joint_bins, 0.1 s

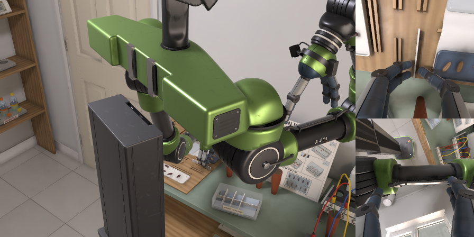R joints 4 80 131 3 109 -2, 245 -236 1645, 0 0 -100, 100 0 0, 126, tips 0 -75 146, 12 74 147, -12 74 147. L joints 34 13 65 11 -44 161, 502 491 889, -8 -3 -100, 93 35 -9, 12, tips 0 15 145, 12 -14 147, -12 -13 146. Torso joints 842. Base. Camera -432 -760 2128, 45 72 -54, 85 -53 0

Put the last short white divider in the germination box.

128 128 128 128 128 128 255 128 128 128 128 128 128 128 128 128 128 128 127 128 129 128 24 128 128 128 128 128 128 128 128 128 128 128 128 128
